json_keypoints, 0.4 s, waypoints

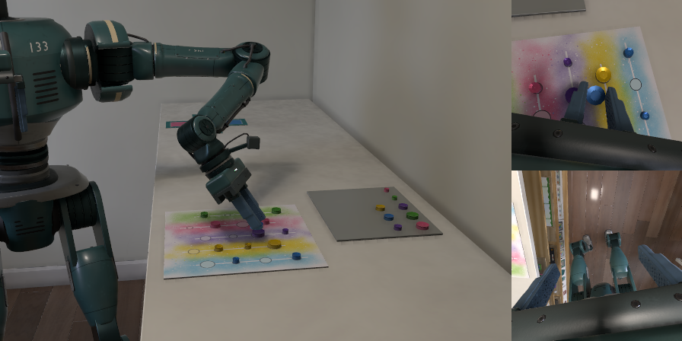R 347 -61 281, 0 0 -100, 0 -100 0, 110. L 417 403 53, 39 44 -81, 75 -66 0, 25. Base. Camera 1334 -53 510, -85 42 -33, 45 90 0
{"right": {"points": [347.2, -60.6, 400.9, 347.3, 4.4, 280.9, 347.2, -125.6, 280.9]}, "left": {"points": [370.6, 350.8, 150.7, 434.0, 388.3, 53.3, 399.8, 418.3, 53.2]}, "base": [0.0, 0.0, 0.000]}

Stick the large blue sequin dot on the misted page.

{"right": {"points": [347.3, -60.7, 401.0, 347.4, 4.4, 281.1, 347.2, -125.6, 280.9]}, "left": {"points": [390.1, 252.8, 141.5, 450.1, 291.9, 43.2, 419.9, 318.1, 43.3]}}
